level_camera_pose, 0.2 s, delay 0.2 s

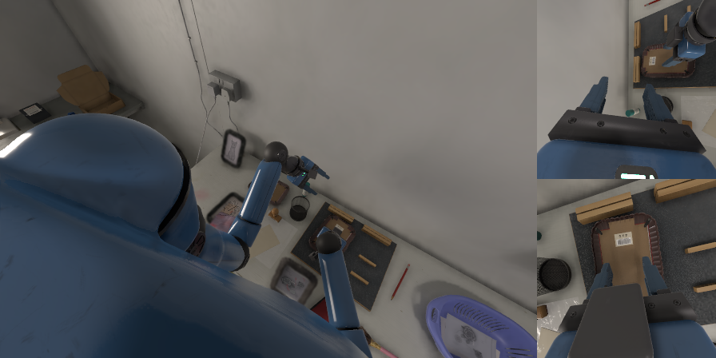R 272 832 305, 37 83 42, 76 0 -66, 55. L 184 617 422, 72 69 -2, -58 59 -56, 62. Base. Camera 1746, 0 81 58, 100 0 0
R568708326537583542576500434055 L546654356572569498442559444062 B500500500

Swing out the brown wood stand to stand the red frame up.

R568708326537582543576500435055 L546651358574567503451558435062
